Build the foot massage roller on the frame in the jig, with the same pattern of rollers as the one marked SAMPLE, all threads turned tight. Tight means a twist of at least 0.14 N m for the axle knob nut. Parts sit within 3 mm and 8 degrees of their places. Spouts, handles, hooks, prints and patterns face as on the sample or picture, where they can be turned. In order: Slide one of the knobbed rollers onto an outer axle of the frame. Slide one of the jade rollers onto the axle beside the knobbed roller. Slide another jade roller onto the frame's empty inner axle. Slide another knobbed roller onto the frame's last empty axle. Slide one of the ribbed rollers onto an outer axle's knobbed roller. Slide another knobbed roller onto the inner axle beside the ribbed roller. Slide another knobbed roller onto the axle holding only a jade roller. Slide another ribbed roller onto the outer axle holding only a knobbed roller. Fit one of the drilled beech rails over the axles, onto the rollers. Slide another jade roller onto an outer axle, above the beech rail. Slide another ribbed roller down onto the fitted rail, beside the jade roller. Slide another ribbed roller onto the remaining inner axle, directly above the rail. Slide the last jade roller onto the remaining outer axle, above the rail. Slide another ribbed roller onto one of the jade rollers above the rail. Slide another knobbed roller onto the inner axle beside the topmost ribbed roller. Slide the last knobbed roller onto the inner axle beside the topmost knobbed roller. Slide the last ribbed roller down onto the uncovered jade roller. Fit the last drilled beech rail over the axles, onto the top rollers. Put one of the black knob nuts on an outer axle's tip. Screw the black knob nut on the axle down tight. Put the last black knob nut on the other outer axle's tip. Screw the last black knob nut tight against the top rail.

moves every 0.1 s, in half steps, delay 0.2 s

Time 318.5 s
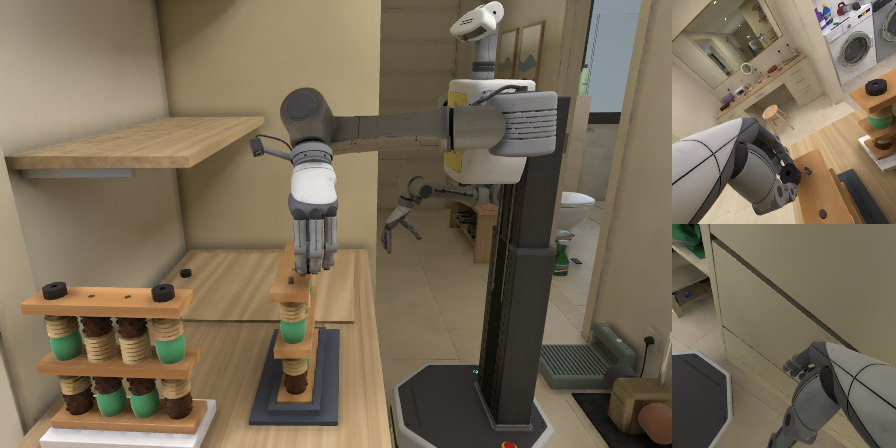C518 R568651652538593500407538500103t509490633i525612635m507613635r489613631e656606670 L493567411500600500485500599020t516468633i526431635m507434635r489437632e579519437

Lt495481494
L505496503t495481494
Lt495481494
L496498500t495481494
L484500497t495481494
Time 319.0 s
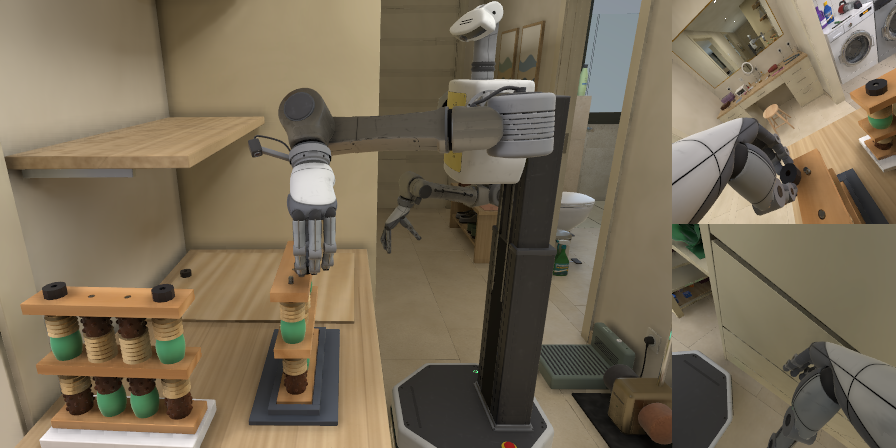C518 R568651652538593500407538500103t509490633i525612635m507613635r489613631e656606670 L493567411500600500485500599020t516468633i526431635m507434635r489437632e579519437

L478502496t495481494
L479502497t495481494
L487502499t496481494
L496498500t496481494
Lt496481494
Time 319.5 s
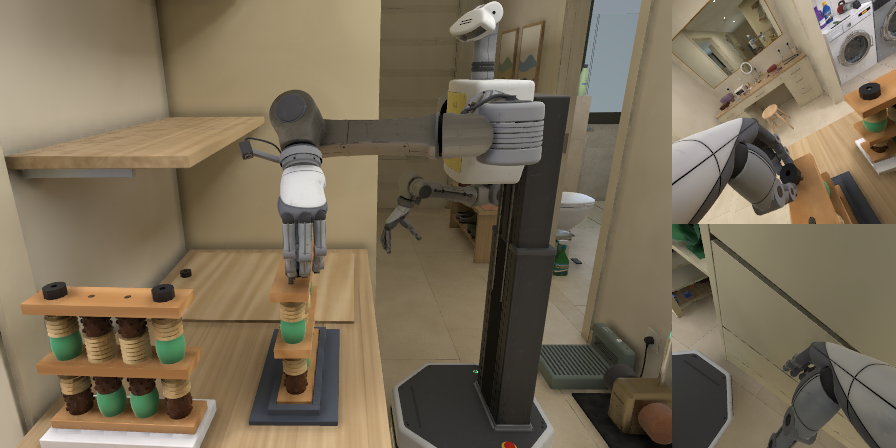C518 R567651652538593500407538500103t509490633i525612635m507613635r489613631e656606670 L488568410501600500485500599020t516468633i526431635m507434635r489437632e574523438

Lt496481495
Lt496481495
Lt496481494
Lt496481494
Lt496481494
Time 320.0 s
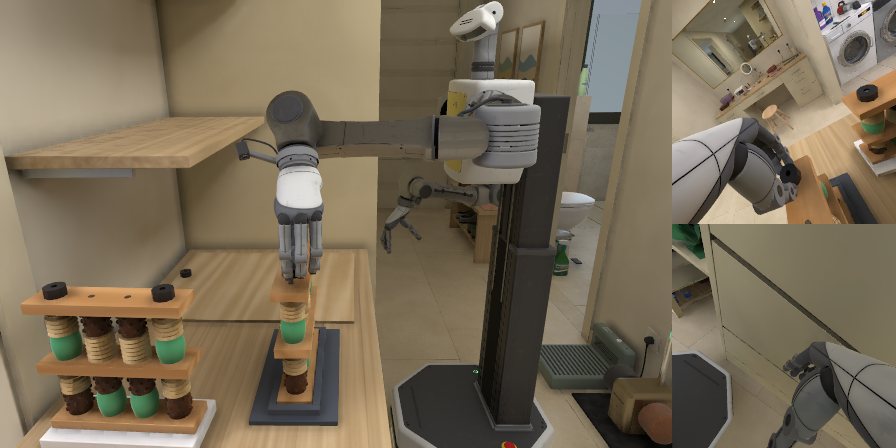C518 R568651652538593500407538500103t509490633i525612635m507613635r489613631e656606670 L488568410500600500485500599020t515468634i526431635m507434635r489437632e574523438

L502498501t496481494
L502502501t496481494
L501506503t496481494
L503508503t496481494
L504508502t496481494
Lt496481494
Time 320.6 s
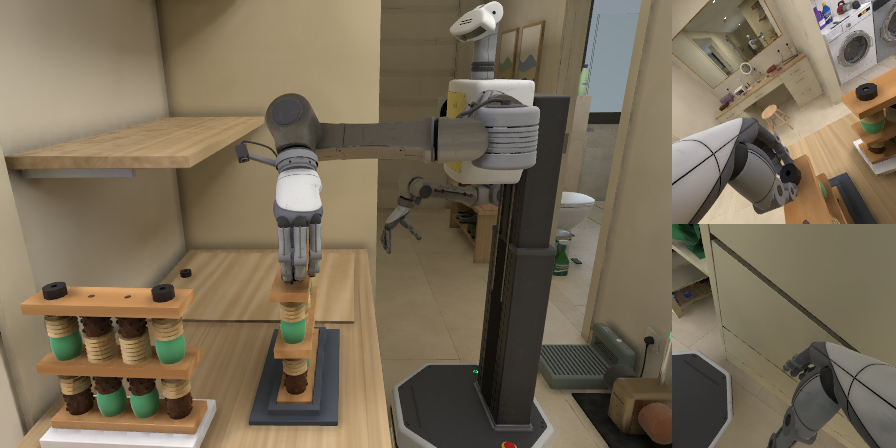C518 R568651652538593500407538500103t509490633i525612635m507613635r489613631e656606670 L488570410500600500485500599020t515468634i526431635m507434635r489437632e574524438

Lt496481494
Lt496481494
Lt496481494
L502498501500506500500t496481494
L502498501500520500500t496481494
L504498502500540500500t496481494
L503498499502570501500t496481494
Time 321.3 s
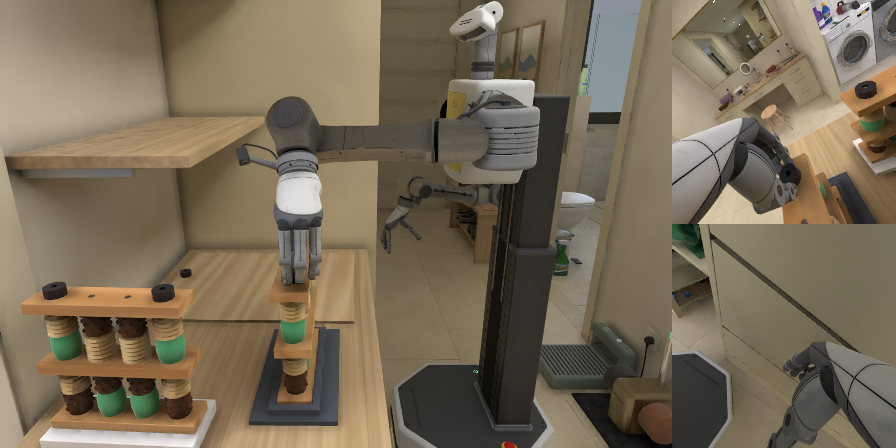C518 R568652652538593500407538500103t509490633i525612635m507613635r489613631e656606670 L488570410500600500488500599020t515468634i526431635m507434635r489437632e575523438

L503498499502596501500t496481494e580412493
L503498499500608500500t496481494
L502498501499608502500t496481494
L499498502501602503500t496481494
L499498502502598501500t496482494i498513496
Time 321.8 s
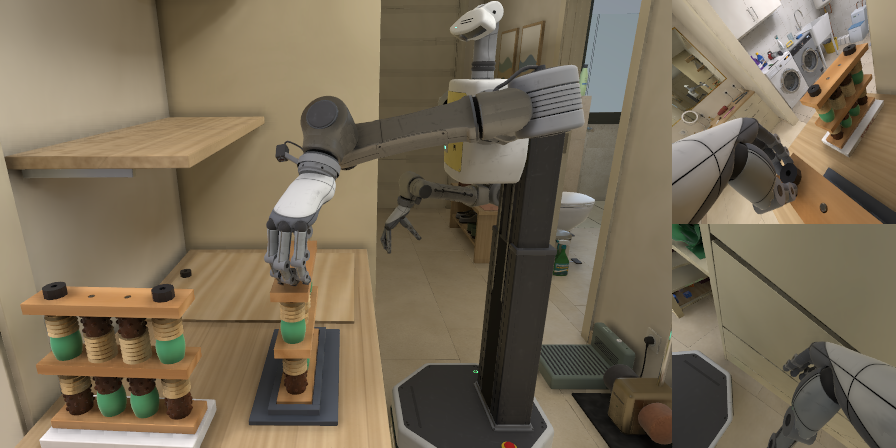C518 R568651652538593500407538500103t509490633i525612635m507613635r489613631e656606670 L488570409501600499557500582019t516468634i526431635m507434635r489437632e592503437

L500498500502592501500t496482495
L500498500502584501500t496482495
L502498501500582500500t496482494
L499498502500588500500t496482494
L498498504500594500500t496482494
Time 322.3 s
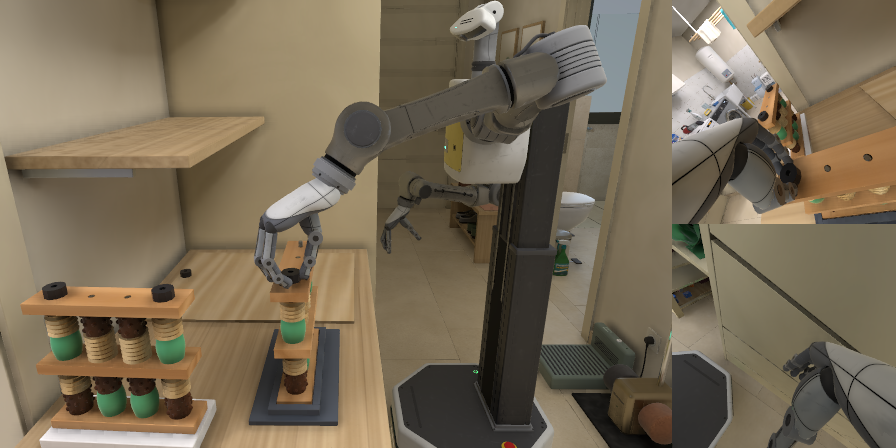C518 R567652652538593500407538500103t509490633i525612635m507613635r489613631e656606670 L487570408501600500599499516020t516468634i526431635m507433635r489437632e593501438

L499498502500600500500t496482494
L501498503500604500500t496482494e390594513
L500498504501586498500t496482495
L501498507501562498500t496483495i497514496
L504498506499534497500t496483495
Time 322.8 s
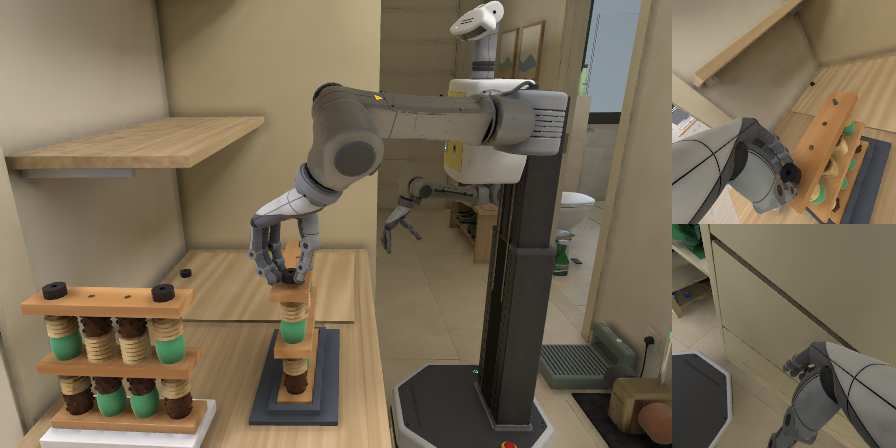C518 R568651652538593500407538500103t509490633i525612635m507613635r489613631e656606670 L486570408499600500577501436019t516467634i526430635m507433635r489437632e573522439

Lt496482494
Lt496481494i499513496
Lt496481494
Lt497485496i499511497m500503499
L507496503498492499500t499494499i499504499m500501500
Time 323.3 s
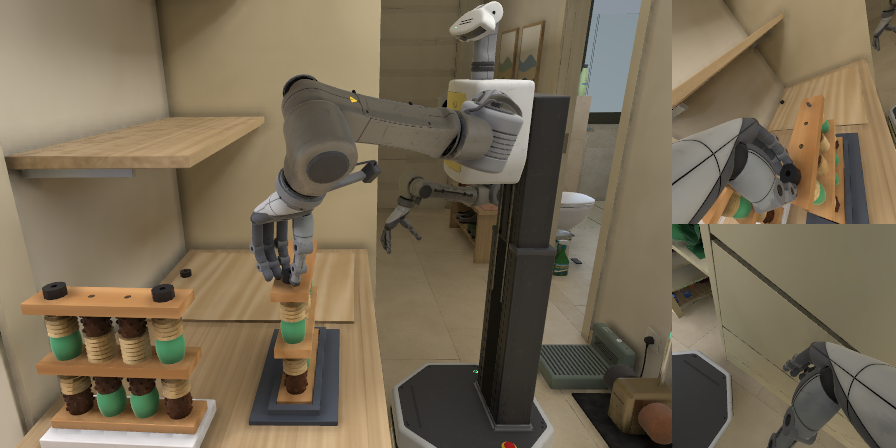C518 R568651652538593500407538500103t509490633i525612635m507613635r489613631e656606670 L486570409499600500562501421019t515468634i525431635m507434635r489437632e566524441

L511494505498482499500t500501500i499500500m500499500
L512494503498448499500i499499500r500499500
L508496502498412499500i500499500m500499500r500498500
L509496504500396500500t500500499i500499500r500498500
L506496507501398503500t500502499i500498499m500499499r500497500
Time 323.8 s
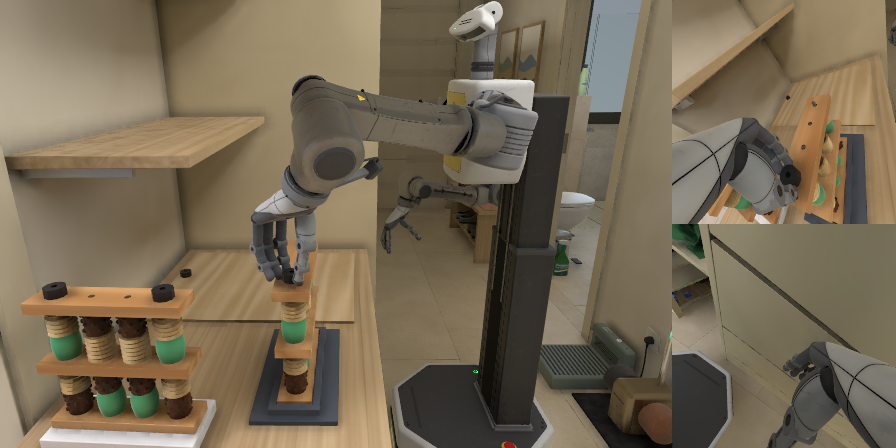C518 R567652652538593500407538500103t509490633i525612635m507613635r489613631e656606670 L487570409500600499579499439024t515471634i525429636m507431636r489437632e581518437

L502498505499404502500t499504500i500495500m500496499r500494500
L501500503499412502500i500495500m499494499r500491500
L500498504499418502500t500501500i500498500r500491500
L500498504499418502500i500501500m500499500r500495500
L502496505498414504500m500501500
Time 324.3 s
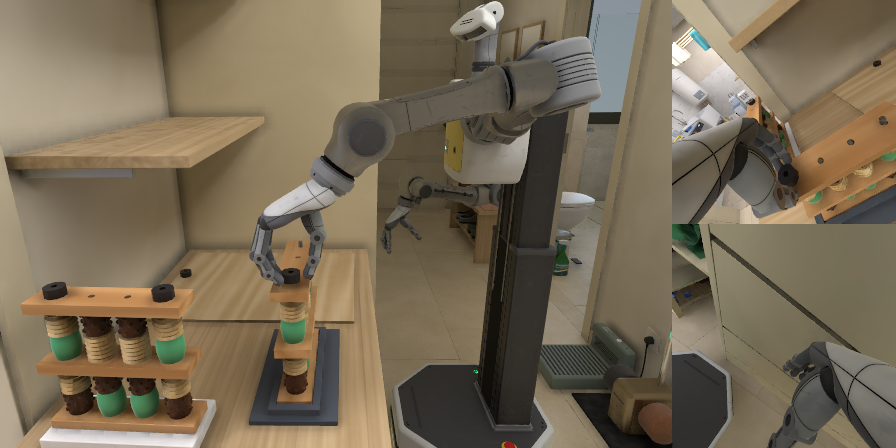C518 R567652652538593500407538500103t509490633i525612635m507613635r489613631e656606670 L487570409502600500598498518034t515474634i525424635m507425635r488428632e594498439

L500496504498410504500
L498496504497402503500e472570485
L497496503497394501500t500500501
L497496501497388501500
L498498504498394499500
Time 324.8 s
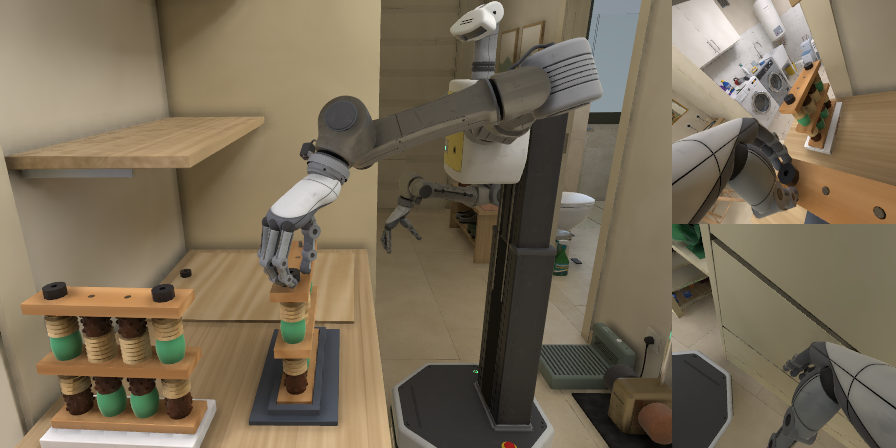C518 R568651652538593500407538500103t509490633i525612635m507613635r489613631e656606670 L487570410500600501555499584032t515474634i525425635m506425635r488425632e589509437

L500496504498418499500
L502496505498446499500
L505494504498474499500
Le488504503
hold
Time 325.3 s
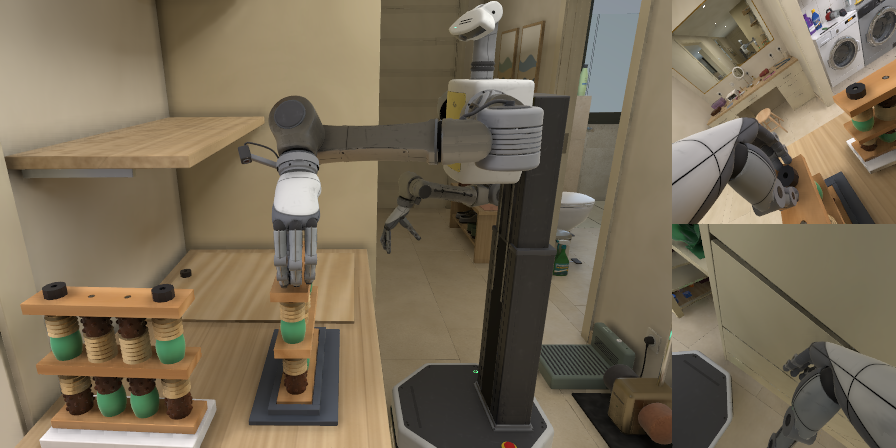C518 R567652652538593500407538500103t509490633i525612635m507613635r489613631e656606670 L487570410499600500486499599032t515473634i525425635m506425635r488425632e573525439

hold
L501498503500508500500t501497500i500502500m500502500r500503500
L503498503500520500500t501493500i500506500m500505500r500507500
L505496503500554500500t502490500i500509500m500508500r500509500
L506496501500590500500t502490500i500510500m500510500r500506500e581424487
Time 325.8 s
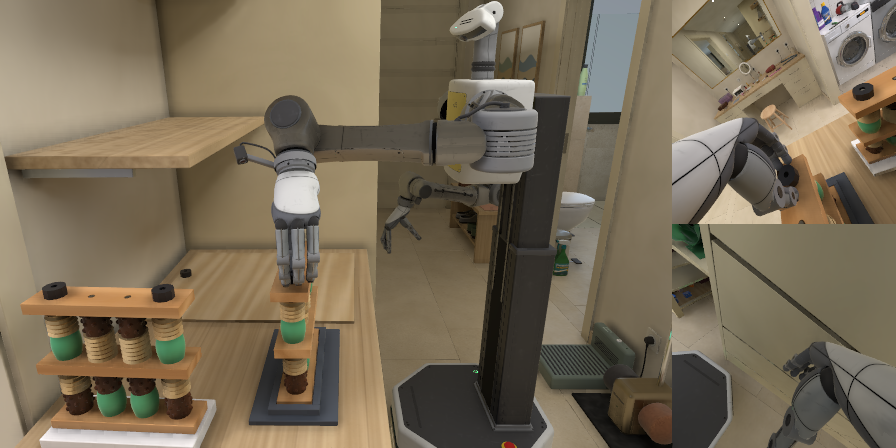C518 R567652652538593500407538500103t509490633i525612635m507613635r489613631e656606670 L487570410500600500489500599029t515472634i525426635m506426635r488426632e575524438

L505496503500610500500t500495499i499503499m500499500
L505496504500612500500t501486495i499506497m500499498r500501500
L505498504502610501500t502479492i498510495m500502497
L503498503502606501500t502479493i498514496m500505498
L502494501501596503500t502481493i498516495m500507498r500501500
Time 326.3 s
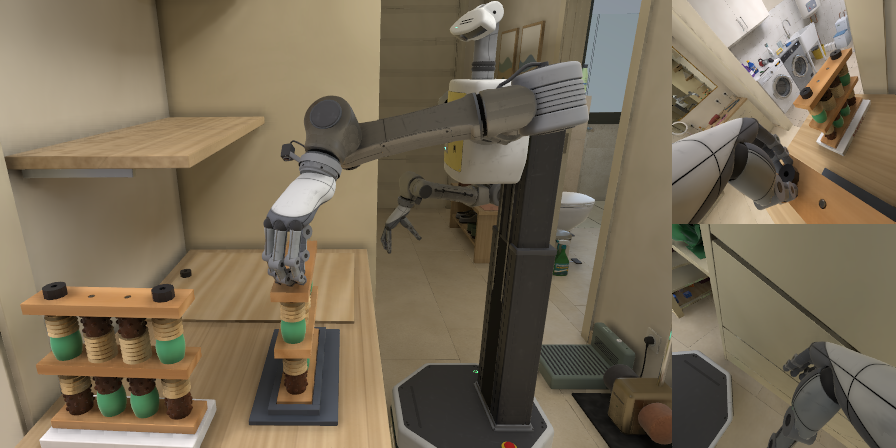C518 R568651652538593500407538500103t509490633i525612635m507613635r489613631e656606670 L487570410502600500565499576021t516466634i525428636m506429635r489434632e593502438

L502494501501584503500t501482494
L502494501501578503500t501481493
L502494501500582500500t501481494i498515496
L503494503500588500500t501480494m500505499
L503494503500594500500t501480494
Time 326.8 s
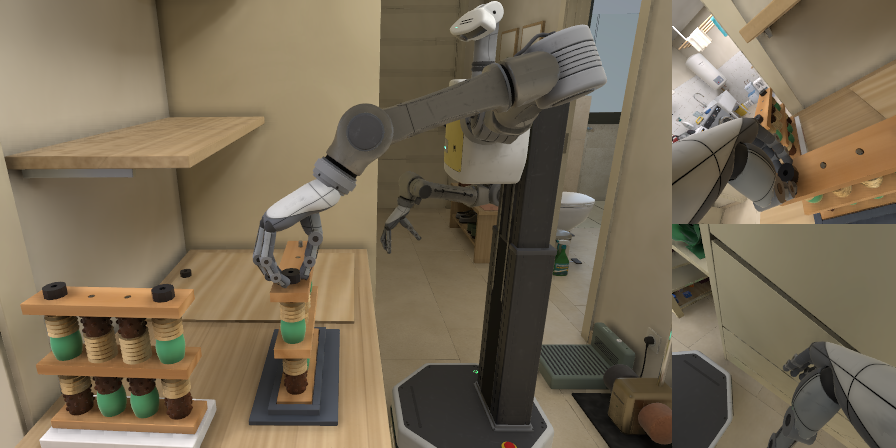C518 R567651652538593500407538500103t509490633i525612635m507613635r489613631e656606670 L487570409500600500600500508020t516466634i525429635m507430635r489435632e593501438

L504494502500602500500t501480493e413608497
L503496503501598498500t501480493
L502496505501578498500t501481493
L504496506499548497500t501481493
L506494505499522497500t501480493m500505498
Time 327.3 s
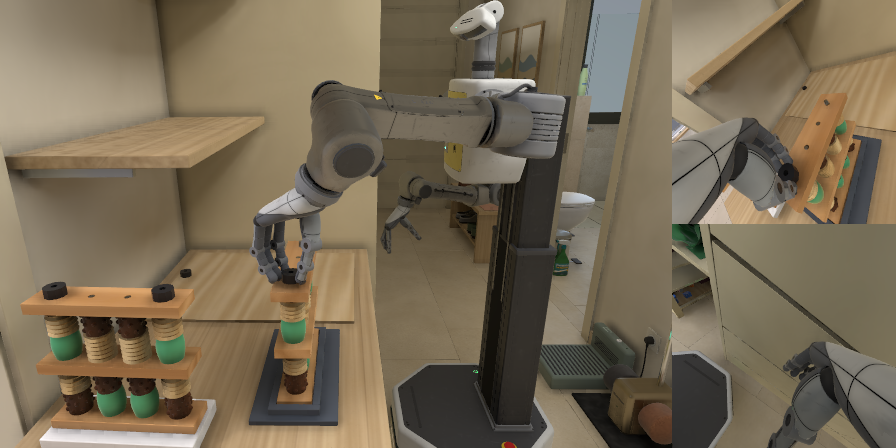C518 R567651652538593500407538500103t509490633i525612635m507613635r489613631e656605670 L487570409499600500573501432020t516466634i525429636m507430635r489435632e573523439

Lt501479493
Lt501479493
Lt501479493
L505494504499496497500t501488497i499508498m500502499
L505494504498490499500t500499500i500501500m500501500
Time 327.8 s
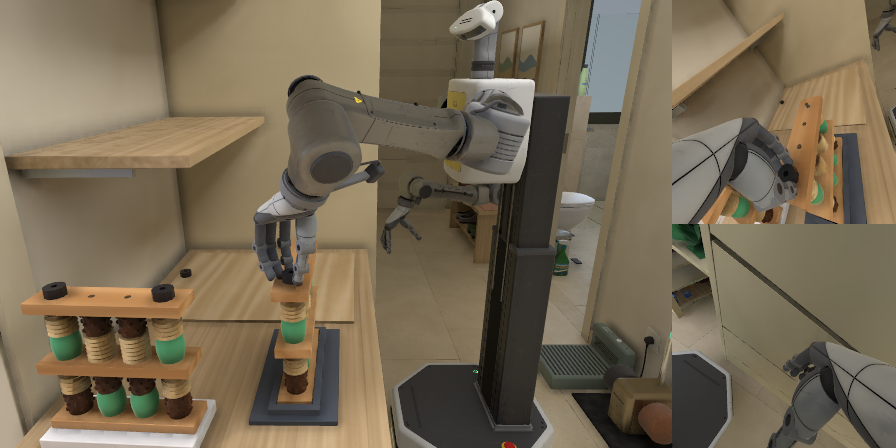C518 R568651652538593500407538500103t509490633i525612635m507613635r489613631e657605670 L487570409499600500562501422020t516467634i525430636m507431635r489435632e568524440

L505494504498468499500t500501500i500499500m500499500r500499500
L505494503498430499500e594450477
L505496503498402499500t500499499i500498500m500498500r500498500
L506496505500396500500t500500499r500498500
L504498506499400502500t499504500i500496500m500496500r500495500
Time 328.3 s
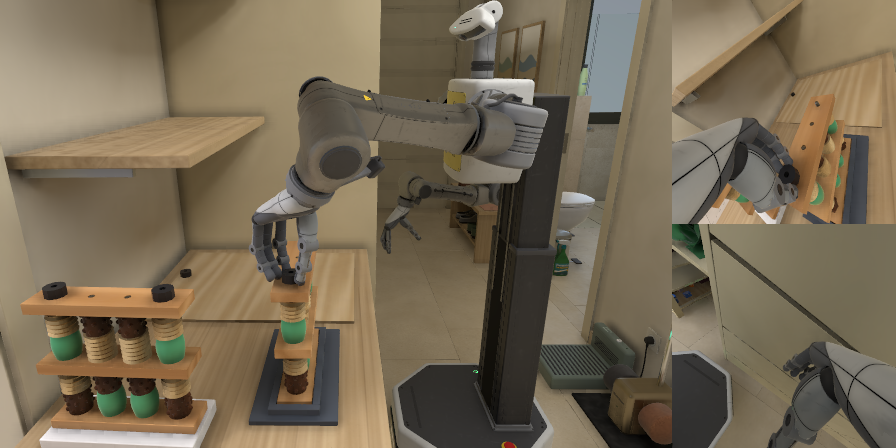C518 R567652652538593500407538500103t509490633i525612635m507613635r489613631e656606670 L487570409501600499584499446025t515470635i525428636m507429635r489434632e584515437

L503500503499408502500t499505500i499496499m500496499r500492500
L501500503501416503500r500493500
L500500504501418503500t500501500i500501500m500499500
L502500505499416502500m500501500
L502498505497414501500
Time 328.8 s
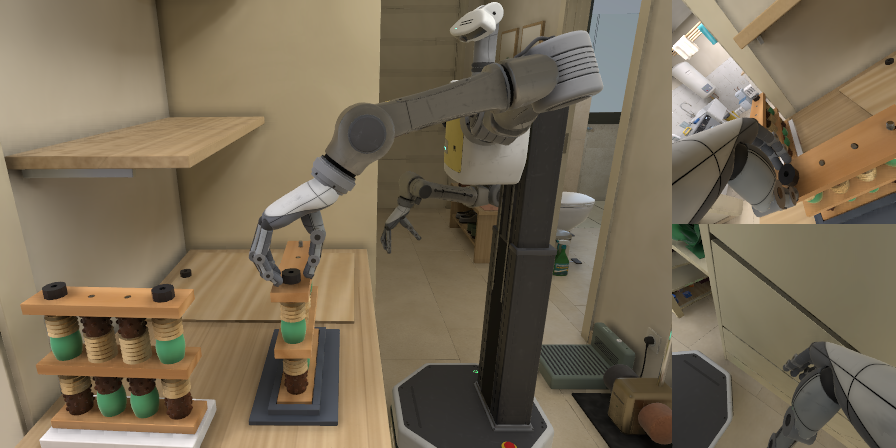C518 R567652652538593500407538500103t509490633i525612635m507613635r489613631e656606670 L487570409501600501597499525034t515474634i525423635m507424635r488425632e594498439

L500496504497406503500m500501500
L499496502497396503500
L499498502497388501500
L499498502498388499500
L498498504498406499500
